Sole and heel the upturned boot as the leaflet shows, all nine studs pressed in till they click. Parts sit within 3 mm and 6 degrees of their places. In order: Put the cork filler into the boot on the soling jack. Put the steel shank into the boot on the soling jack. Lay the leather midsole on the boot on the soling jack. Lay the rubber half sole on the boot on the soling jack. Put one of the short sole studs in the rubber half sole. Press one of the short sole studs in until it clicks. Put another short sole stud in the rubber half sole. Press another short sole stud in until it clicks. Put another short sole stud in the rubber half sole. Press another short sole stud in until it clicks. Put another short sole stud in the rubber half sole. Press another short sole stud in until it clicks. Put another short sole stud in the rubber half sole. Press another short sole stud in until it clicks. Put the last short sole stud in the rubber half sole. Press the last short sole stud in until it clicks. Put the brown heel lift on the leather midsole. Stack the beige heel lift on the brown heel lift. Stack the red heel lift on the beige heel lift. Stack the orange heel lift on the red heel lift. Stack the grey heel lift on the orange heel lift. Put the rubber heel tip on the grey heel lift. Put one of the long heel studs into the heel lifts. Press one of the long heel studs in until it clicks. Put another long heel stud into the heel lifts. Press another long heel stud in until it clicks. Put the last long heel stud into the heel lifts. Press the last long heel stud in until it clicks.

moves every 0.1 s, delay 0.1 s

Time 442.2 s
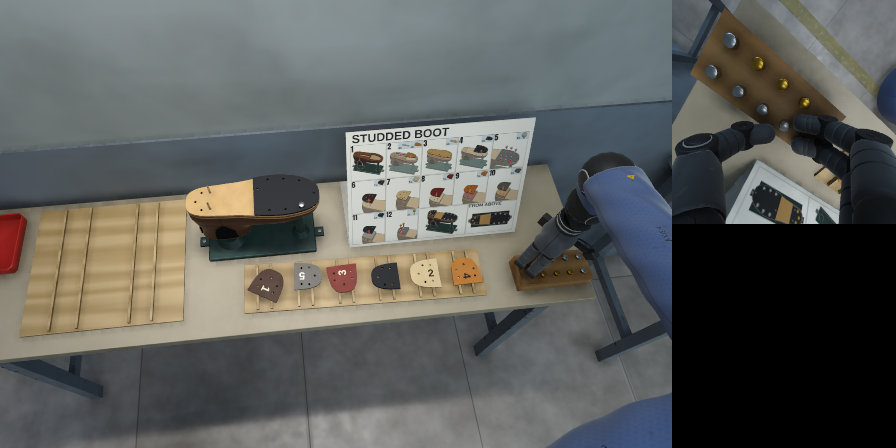C563 R624767368499600500426500432019t500479658i515520660m485520660e615633269

Ri500500501
Rt500503500i500503500m500495500
Rt500503500m500496500
Rm500496500
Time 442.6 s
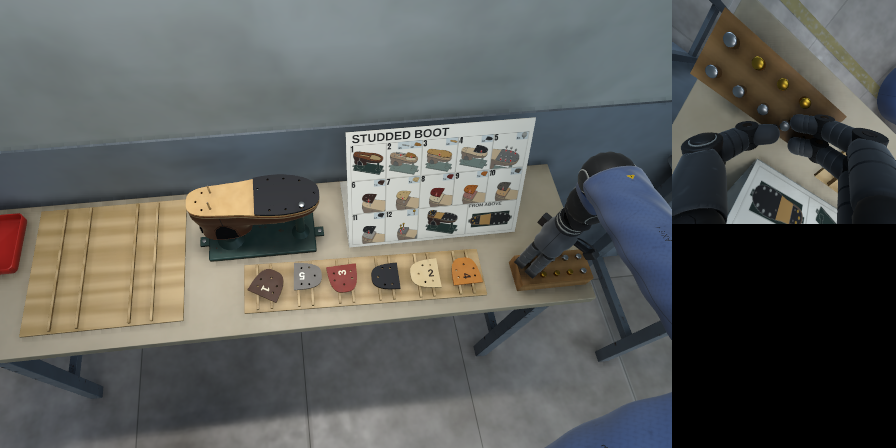C563 R624767369499600501426500432010t500484658i515518659m485514660e615633269

Rt500503501m500496501
Rt500503501i500501501m500496501
Rt500503501m500496501
Rt500501500m500496500
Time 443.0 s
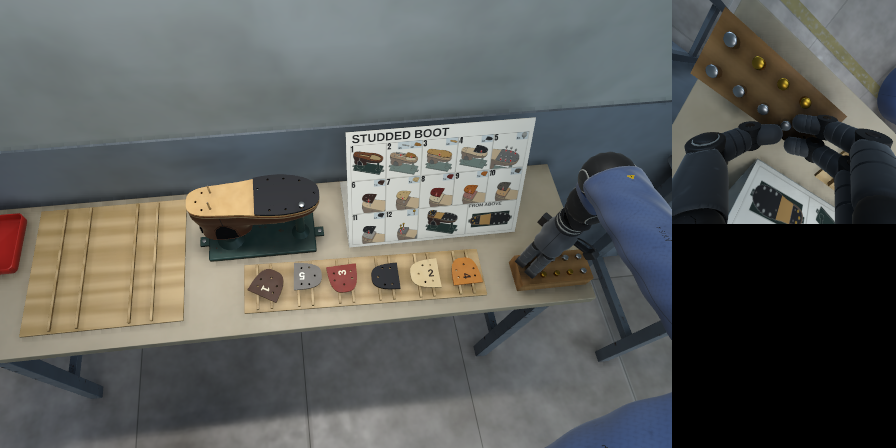C563 R624767369499600501426500432005t500487659i515519660m485510660e615633268

Rt500500499i500499500m500500499
Rt500501498i500498499m500500499
R499499498
R499496498t500502499i500497500m500499500
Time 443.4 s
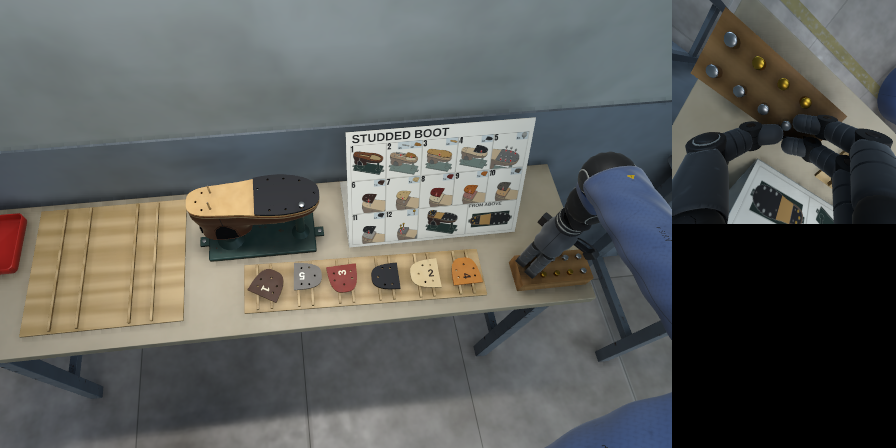C563 R624767369499600501426500432004t500487658i515519659m485508659e615633269

R499492498i500498500
R499487498i500499500
R498485498
R498487499t500501500
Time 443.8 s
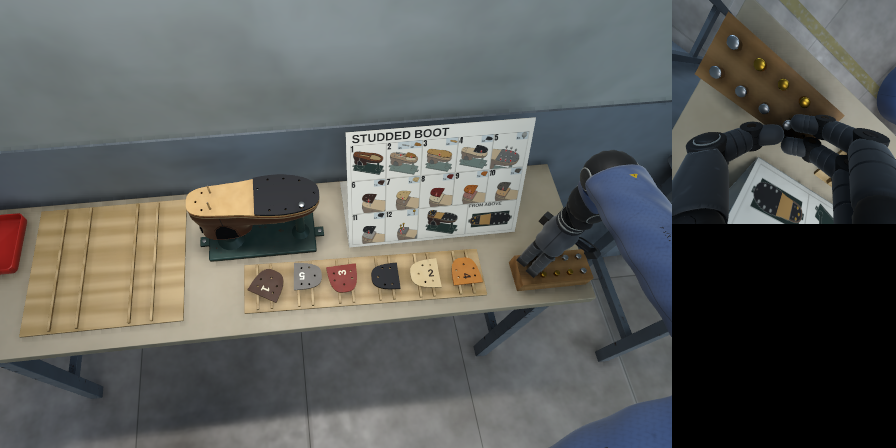C563 R624764368499600501426500432001t500488657i515517659m485507659e616633267

R499492500
Ri500499500
hold
Rt500501500
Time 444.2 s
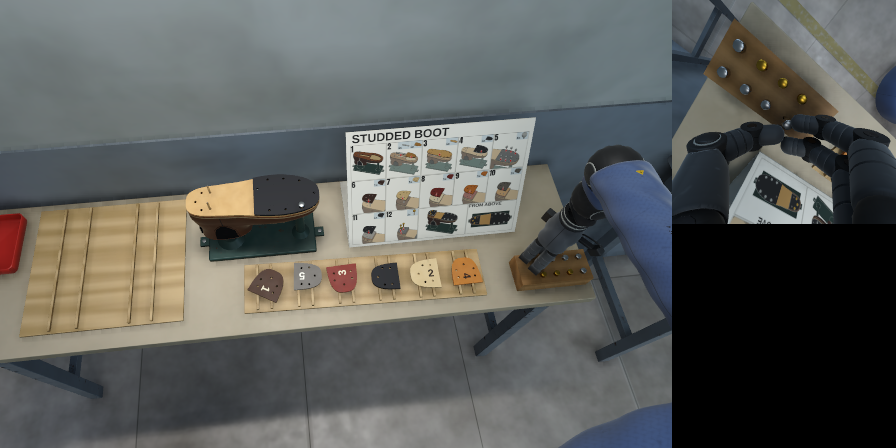C563 R624762368499600501426500432001t500489658i515517659m485507659e616633266

R499497498m500499500
R496496499
R491495500t500502499i500498499
R482493503
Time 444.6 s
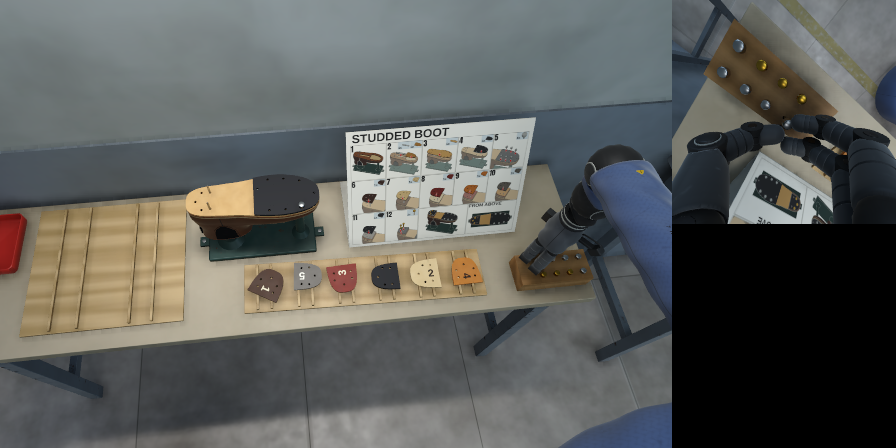C563 R624762368499600501426500432001t500489658i515517660m485507659e616633266

R472489505
R461485508
R453483509i500497499m500499500e494493514
R448481510
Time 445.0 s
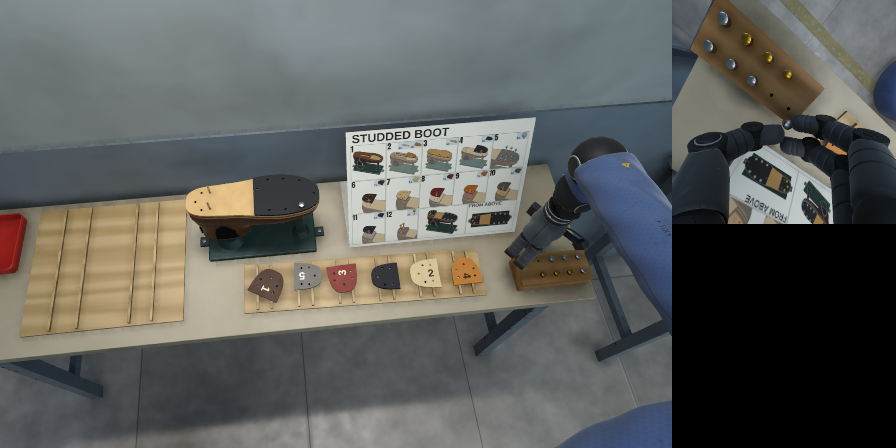C563 R613758371500600501426500432000t500489658i515517660m485506659e616632267

R447481510
R447482510
R447481510e490493521
R448481510e489491523
